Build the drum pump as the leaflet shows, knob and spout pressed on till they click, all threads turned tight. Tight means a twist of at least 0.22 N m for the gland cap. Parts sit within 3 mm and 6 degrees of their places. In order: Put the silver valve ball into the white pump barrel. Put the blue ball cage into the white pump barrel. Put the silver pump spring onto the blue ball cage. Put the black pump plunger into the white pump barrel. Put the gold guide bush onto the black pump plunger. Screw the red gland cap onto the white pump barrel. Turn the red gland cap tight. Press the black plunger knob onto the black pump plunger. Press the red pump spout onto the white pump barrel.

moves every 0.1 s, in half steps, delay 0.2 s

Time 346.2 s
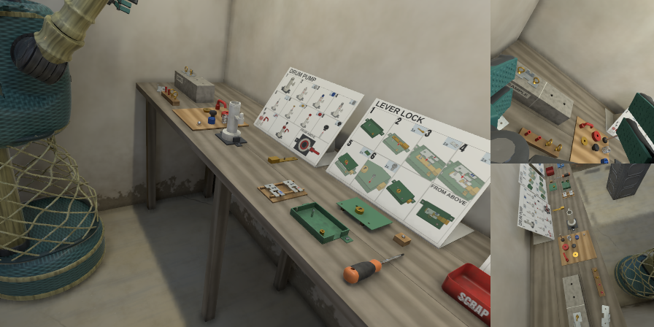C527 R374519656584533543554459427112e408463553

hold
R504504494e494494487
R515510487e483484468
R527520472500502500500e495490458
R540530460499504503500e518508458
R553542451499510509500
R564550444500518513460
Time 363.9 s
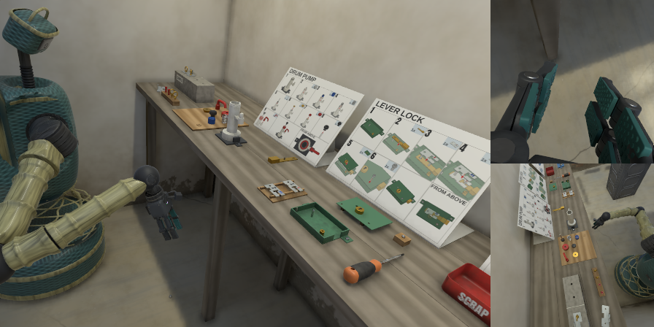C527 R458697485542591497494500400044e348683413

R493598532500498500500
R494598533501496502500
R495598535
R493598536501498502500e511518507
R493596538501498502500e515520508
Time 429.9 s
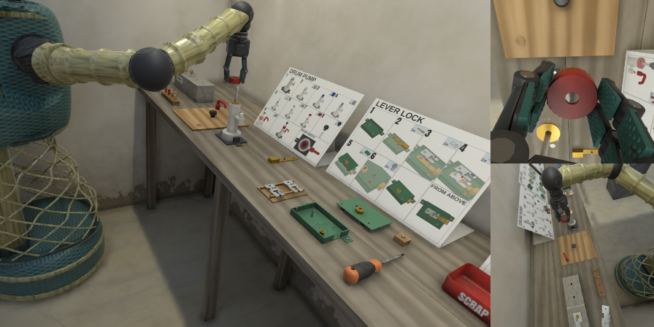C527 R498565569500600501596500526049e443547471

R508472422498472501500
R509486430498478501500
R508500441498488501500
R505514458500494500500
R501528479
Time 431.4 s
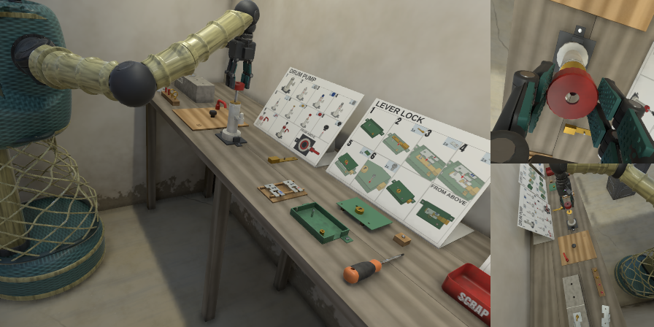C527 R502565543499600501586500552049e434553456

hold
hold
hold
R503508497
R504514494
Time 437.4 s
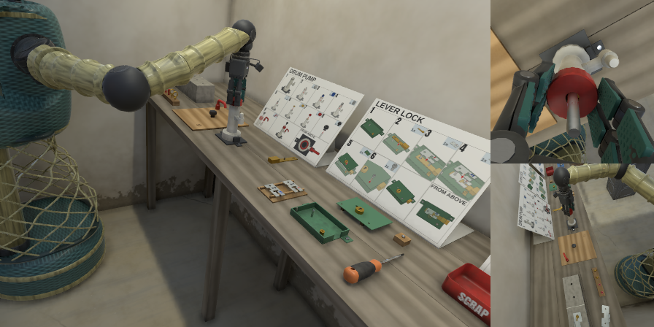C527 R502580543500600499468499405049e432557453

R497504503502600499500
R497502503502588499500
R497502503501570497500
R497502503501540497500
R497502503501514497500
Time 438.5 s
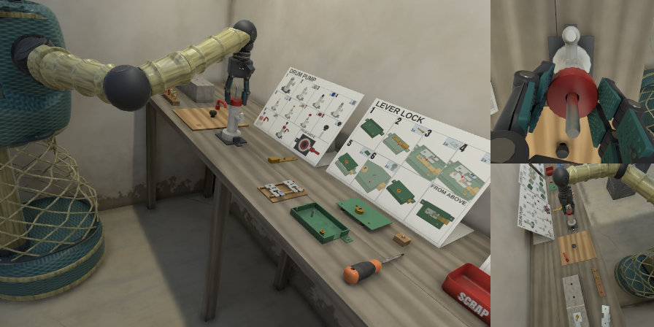C527 R502580543499600499403499476049e432556453

hold
hold
hold
hold
R498498501500500500514
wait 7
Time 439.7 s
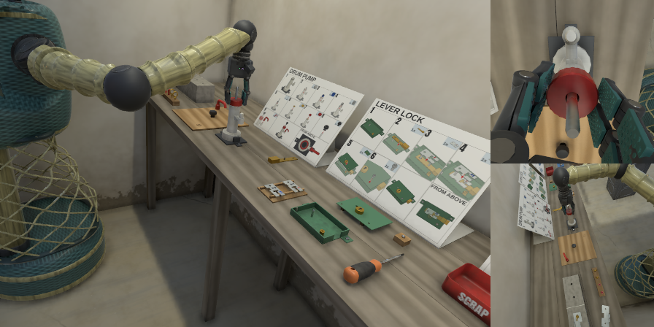C527 R502580543499600499403499476056e432556453

R499502503500494500500
R498502501501470497500
R498502501501444497500
R498502501500420500500
R500502500498406501500
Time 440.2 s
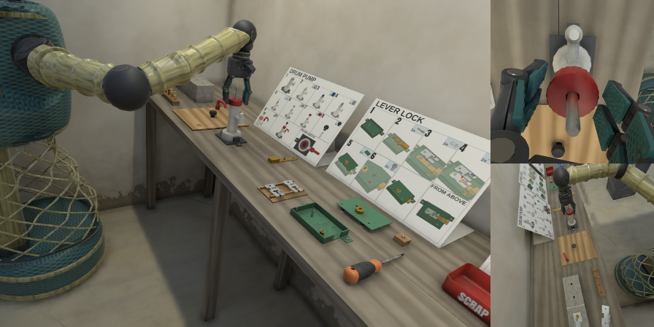C527 R501580544500600500406500466063e432556453

R500500500500402500500
R498498501501400502500
R498498501498400501500
R498498501500400500500
R498498501500400500500
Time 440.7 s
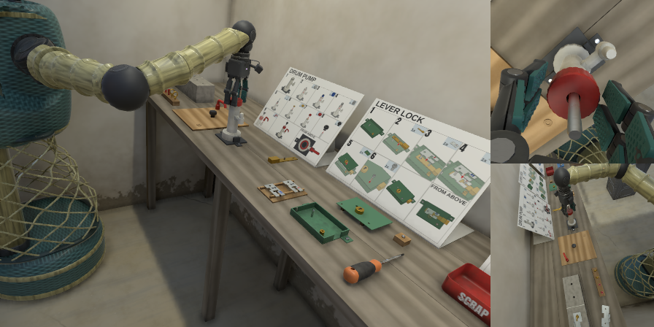C527 R501580544500600500466500406063e431556452

R498498501500400500500
R499498503498400501500
R497498503498400501500
R497498503500400500500
R496498501500400500500
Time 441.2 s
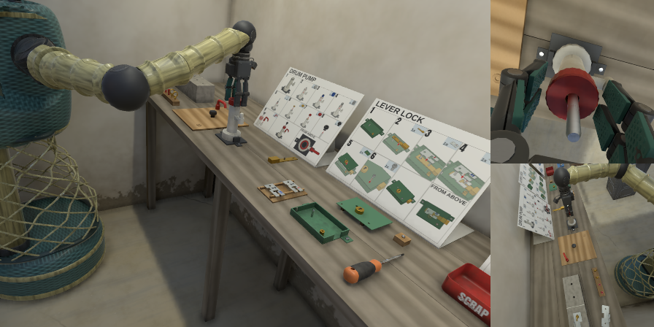C527 R502580543500600500558500418063e431556453

R498498501500400500500
R499498503498400501500e503508501
R499500503498400501500
R498502501501402502500
R498498501501402502500
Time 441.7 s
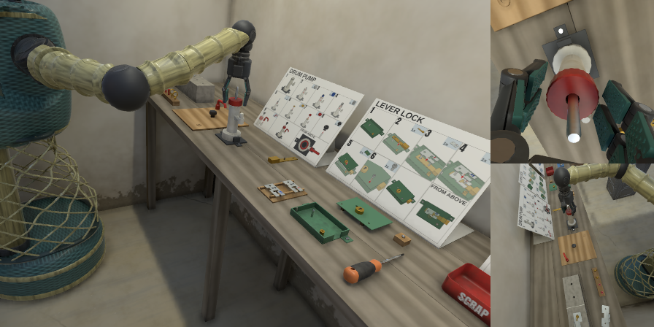C527 R501580544500600500600500502063e432556453

R500498500500400500500
R500498500500400500500
R498500501500400500500
R498500501500400500500
R498498501498404501500
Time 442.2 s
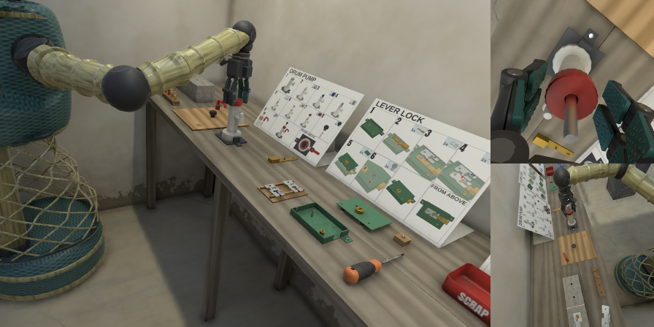C527 R501580544500600500556500583063e432557453

R498498501498416501500
R499500503500434500500
R498500501500464500500
R498498501500490500479
hold
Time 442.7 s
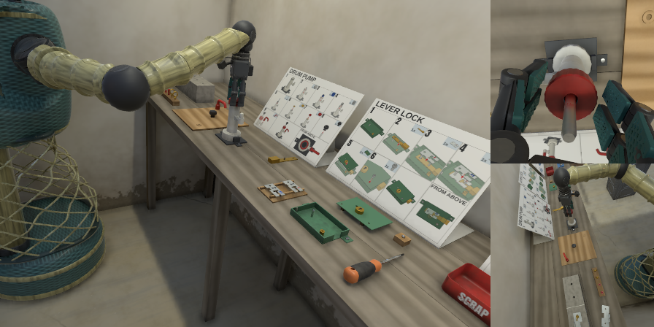C527 R501580544500600500476500597063e431556453

hold
hold
R499498503500506500500
R499498503500532500500
R499498503499560498500
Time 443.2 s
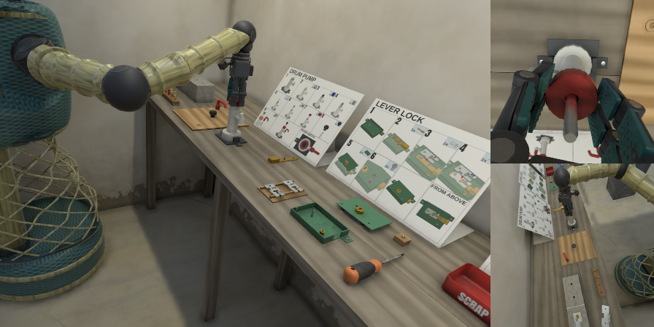C527 R501580543500600500472500596050e432556453

R499498503499580498500
R499498503502594499500
R499498503501600497500
R499498503499600498500
R499498503499600498500
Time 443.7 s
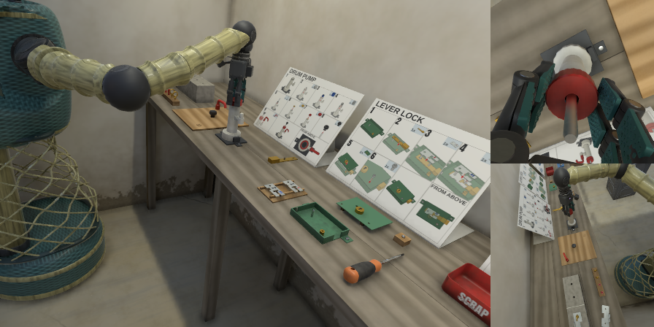C527 R501580543500600500531500595050e432556453

R499498503501600497500
R498498501501600497500e499512496
R498498501501600497500
R498498501501600497500
R497498503501600497500
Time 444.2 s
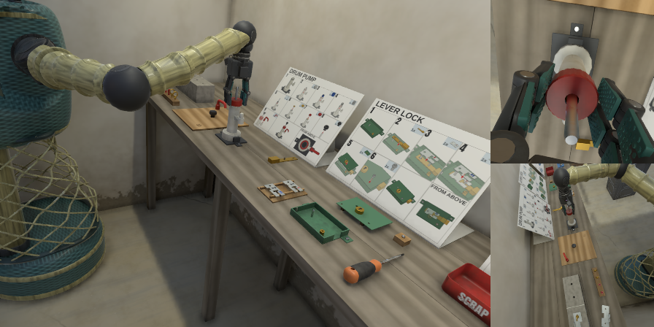C527 R502581544499600499596501529050e432556453

R497498503499600498500
R496498501499600498500
R496498501499600496500
R496498501499600498500
R496498501499600498500
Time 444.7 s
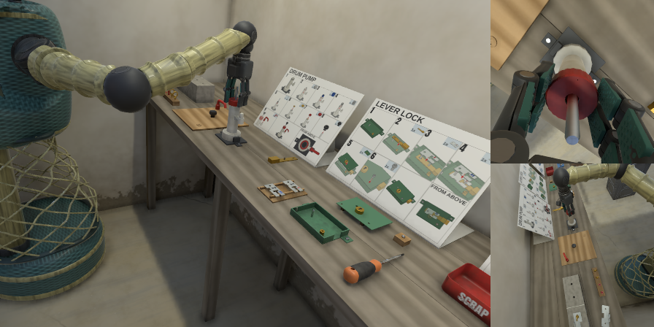C527 R502581543499600500578501437050e432556453

R497498503497600499500
R497498503497600499500
R497498503497600499500
R497498503497600499500
R497498503497602499500
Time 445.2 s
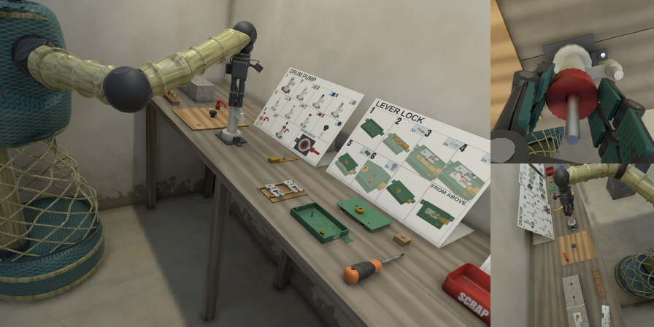C527 R502581543499600501493500400050e432556453

R497498503497602499500
R497498503497596499500
R497498503500584500500
R497498503500566500500
R497498503500536500500
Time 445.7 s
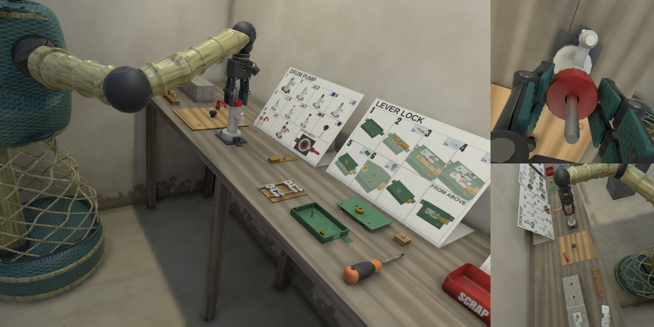C527 R502581543500600500410500456050e431555453

hold
hold
R497498503500500500514
hold
hold
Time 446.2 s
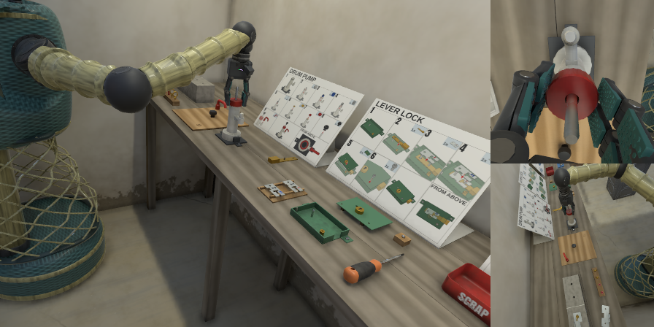C527 R502581543500600500403500478050e432555453

hold
R500502500500492500500
R500502500500468500500
R501504497500442500500e499512496
R503504497500420500500
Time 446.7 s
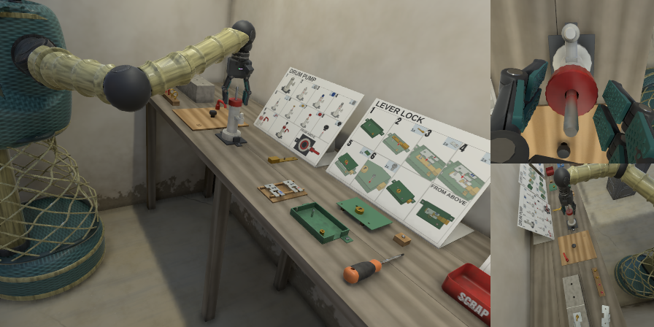C527 R501580544500600500403500475064e432555453

R503504495499406503500
R503502495501400502500
R501502497500400500500
R500500500500400500500
R497496503500400500500
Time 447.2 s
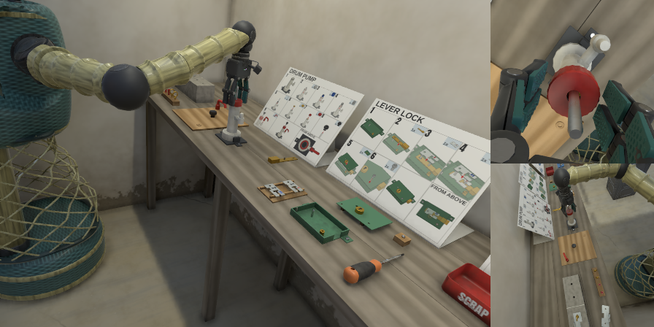C527 R501581544500600500448500415064e431556452

R495496504500400500500
R495496504498400501500
R497498503498400501500
R497498505500398500500
R497498503500400500500
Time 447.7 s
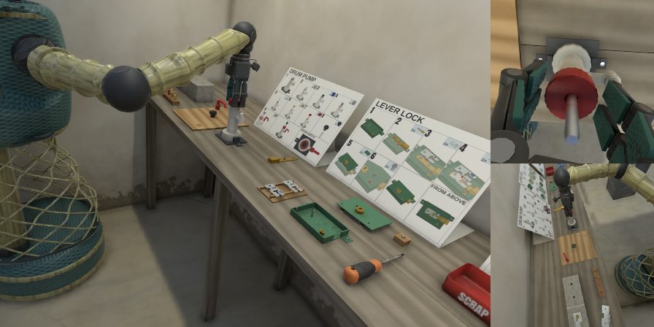C527 R502581543500600500541500409064e432556453

R497498503500400500500
R499500503500400500500
R498500501500400500500e499512496
R499500498500400500500
R499502498498400501500
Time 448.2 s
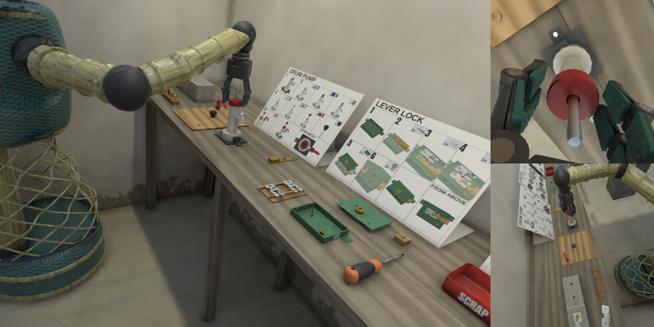C527 R501581544500600500598500482064e432556453

R500500500498400501500
R500500500501400502500
R501500497501400502500
R501500497500400500500
R498500501500400500500
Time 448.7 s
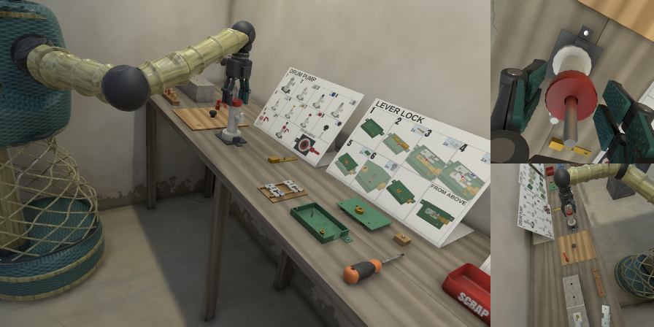C527 R501581544500600500563500578064e431557452

R497498503498404501500
R497496503498416501500
R497496503500434500500
R497498503500464500500
R497498503500490500479
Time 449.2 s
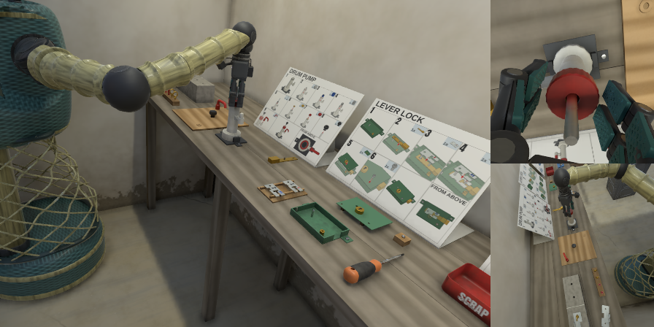C527 R502581543500600500480500598064e431556453

hold
hold
hold
R497500503499506498500
R497500503499532498492
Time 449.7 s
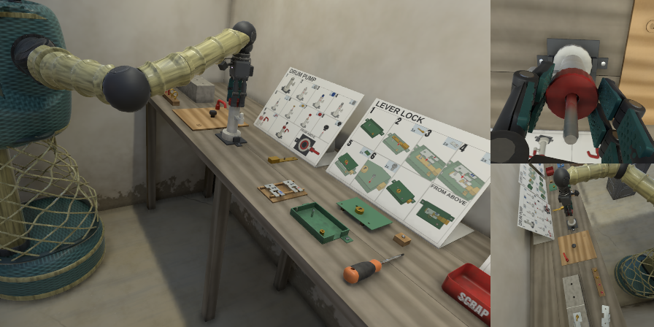C527 R502581543500600500471500596050e432556453

R497500503500560500500
R497500503500580500500
R497500503500594500500
R497500503500600500500
R497500503501600497500
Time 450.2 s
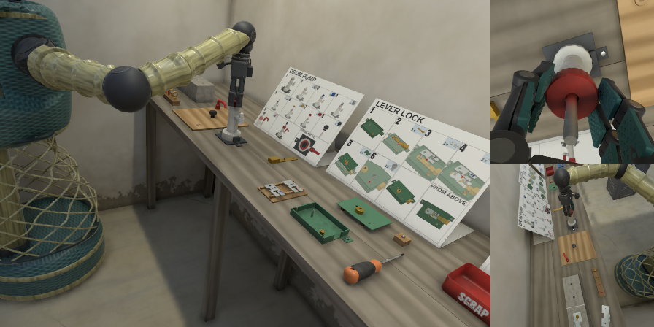C527 R502581543500600499511501599050e432556453

R497500503501600497500
R497500503501600497500e499512496
R497500503501600497500
R497500503501600497500
R497500503501600497500
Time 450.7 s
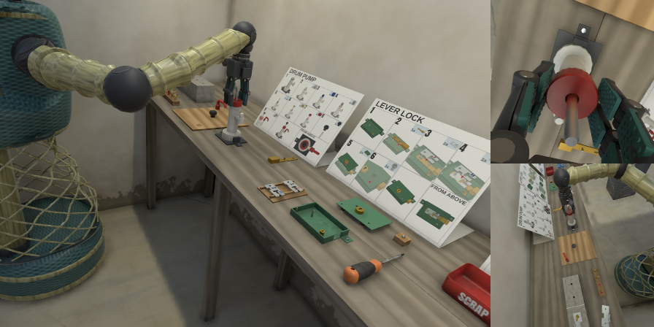C527 R502581543499600499588501547050e432556453

R497500503499600498500
R497500503499600498500
R497500503499600496500
R497500503499600496500
R497500503499600496500
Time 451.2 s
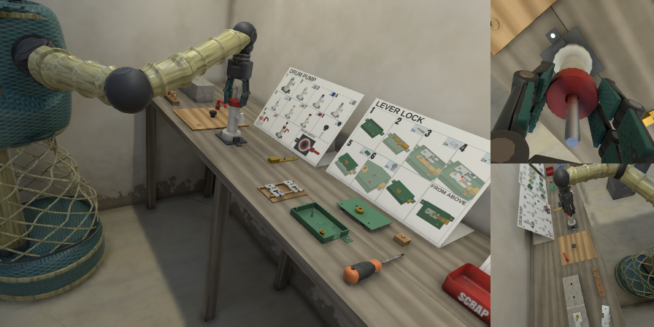C527 R502581543499600500589501454050e432556453

R497500503499600498500
R497500503497600499500
R497500503497600499500
R497500503497602499500
R497500503497602499500
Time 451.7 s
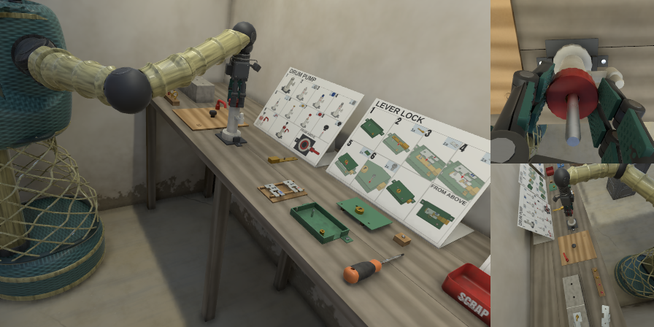C527 R502581543500600500513501401050e432556453

R497500503500600500500
R497500503500600500500
R497500503500596500500e499512496
R497500503500584500500
R497500503500566500500
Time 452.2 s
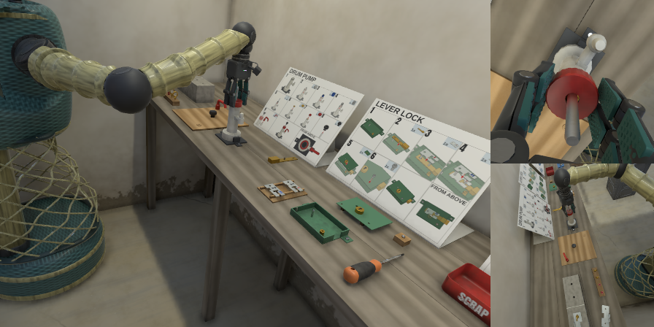C527 R502581543500600500420500441050e432556453

R497498503500536500500
hold
hold
R497498503500500500514
hold
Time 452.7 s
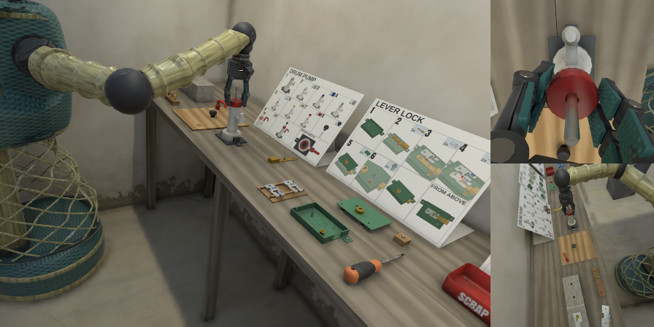C527 R502581543500600500403500477050e432556453

hold
hold
R500502500500498500500
R501504497500482500500
R501504497500454500500
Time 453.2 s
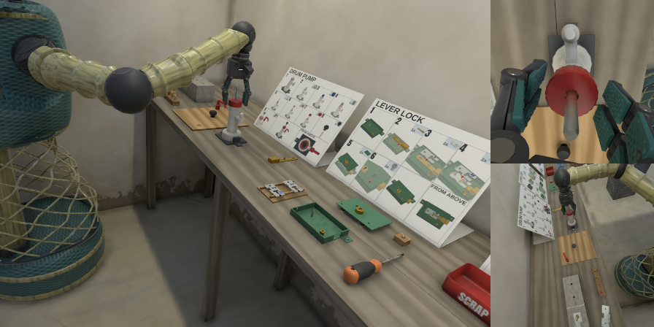C527 R501581544500600500403500477064e432556453

R503504497500430500500
R503504495501412502500
R503502495501402502500
R503502495500400500500
R501502497500400500500
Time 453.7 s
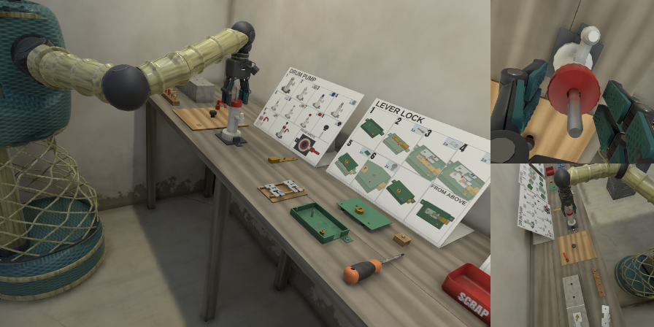C527 R501581544500600500426500433064e431556452

R499498503498400501500
R497496505498400501500
R496496506500400500500
R495498504500400500500
R495498504500400500500
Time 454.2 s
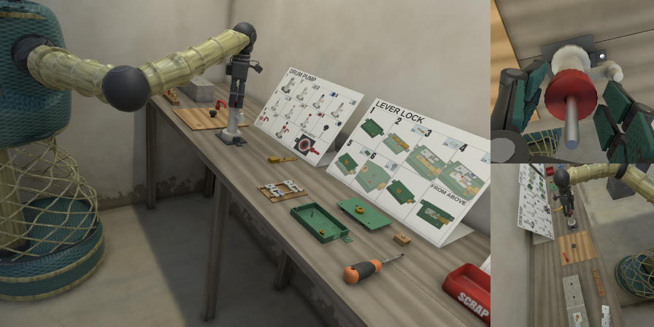C527 R502582543500600500513500401064e431556453

R495498504500400500500
R497498503500400500500e499512496
R498498501498400501500
R500502500498400501500
R500500500500400500500
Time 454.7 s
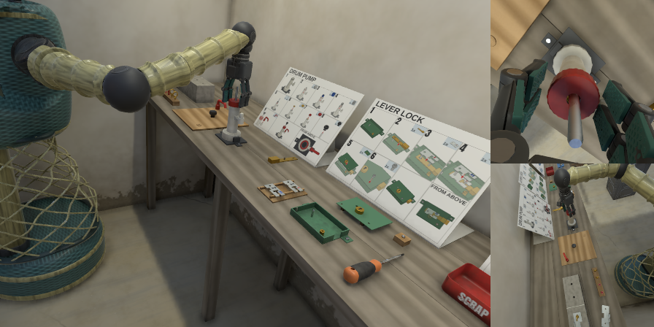C527 R501581544500600500589500455064e432556453

R499500498500400500500
R500500500500400500500
R500502500501400502500
R499502498499400503500
R501500497498400501500
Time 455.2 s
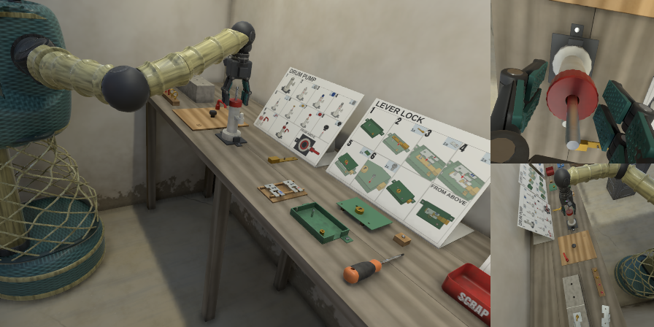C527 R501581544501600500588500548064e431557452

R500498500500400500500
R499498503500400500500
R497498503500408500500
R497498503500424500500
R497498503500450500500
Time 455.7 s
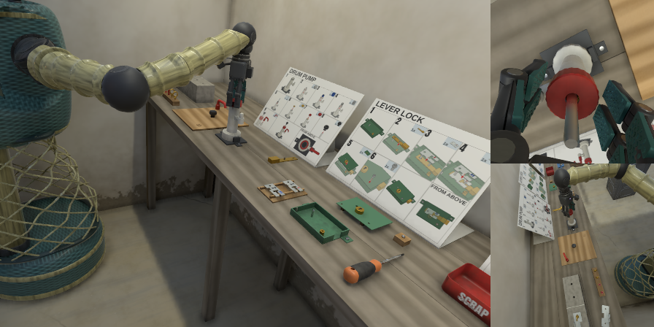C527 R502582543500600500510500600064e431557452

R497498503498480501479
hold
R498498501499500498500
R497498503
hold
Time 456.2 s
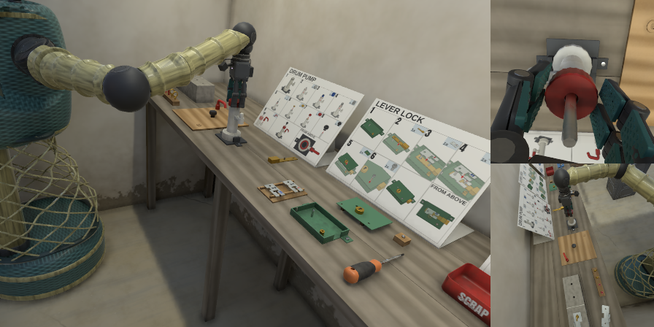C527 R502582543499600499471501596050e432556453

R497498503500518500493
R497498503500546500500
R497498503500570500504
R497498503502588499500
R497498503501598497500
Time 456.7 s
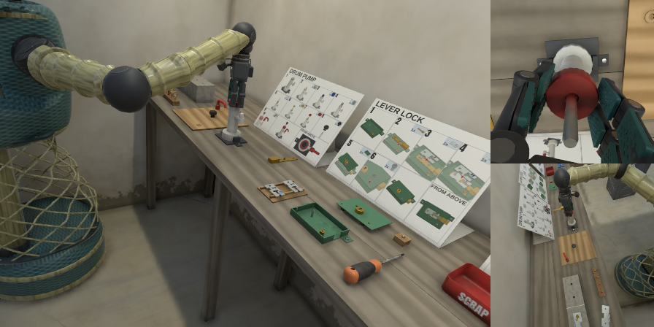C527 R502582543500600499487501599049e432556453

R497498503499600498500
R497498503502600499500e499512496
R497498503501600497500
R497498503499600498500
R497498503501600497500
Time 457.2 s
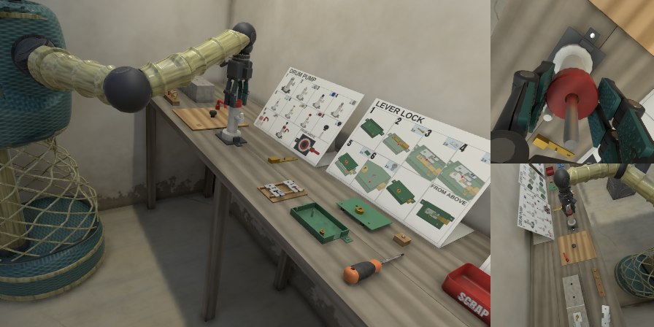C527 R502582543499600500571501571049e432556453

R497498503501600497500
R497498503501602497500
R497498503499602498500
R497498503499600498500
R497498503499600496500
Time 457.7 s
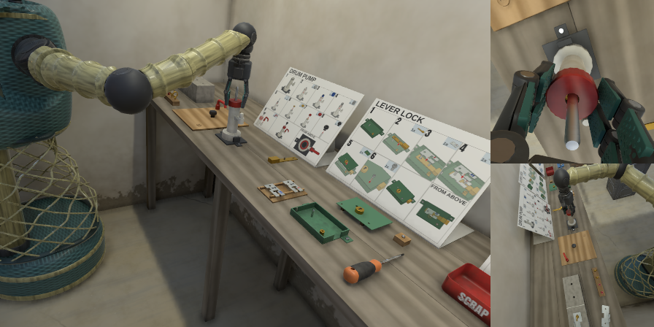C527 R502582543499600500598501482049e432556453

R497498503499600496500
R497498503499600496500
R497498503499600498500
R497498503499600498500
R497498503497600499500
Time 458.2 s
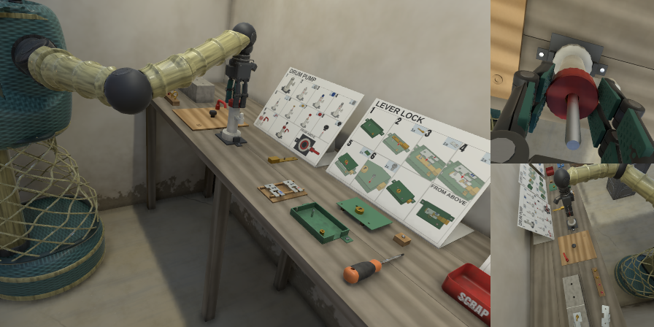C527 R502582543499600500532501405049e432556453

R497498503497600499500
R497498503497600499500
R497498503497600499500
R497498503500600500500e499512496
R497498503500592500500
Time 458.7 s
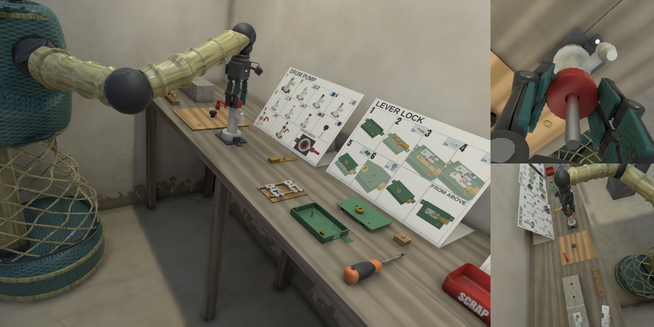C527 R502582543500600500440500420049e432555453

R497498503500578500500
R497498503500550500500
R497498503500520500500
hold
hold
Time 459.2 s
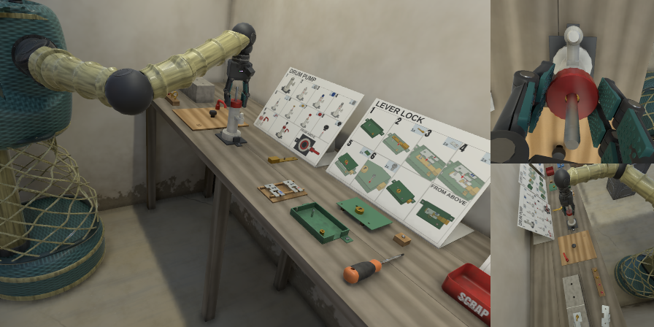C527 R502582543500600500403500474049e432556453

R497498503500500500515
hold
hold
hold
R500502500500492500500
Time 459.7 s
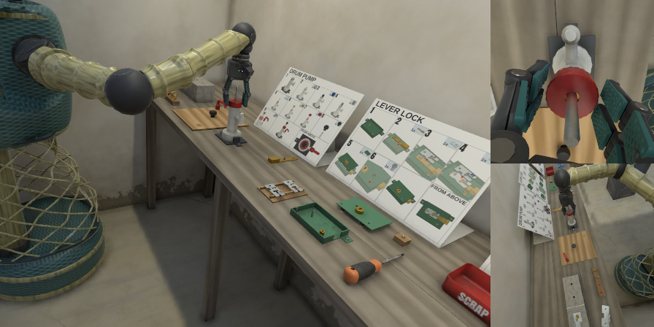C527 R501582544500600500403500477065e432556453

R501504497500468500500
R503504495500442500500
R503504495500420500500
R503504495501408502500
R504504494501402502500
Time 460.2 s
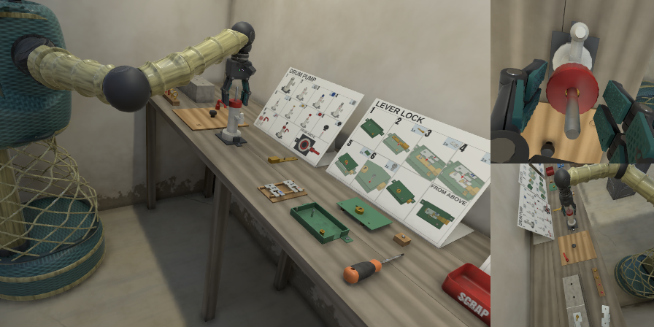C527 R501581544500600499411500454064e432556453

R503504497500400500500
R500500500500400500500
R497496503498400501500
R495496504498402501500
R496496506500402500500
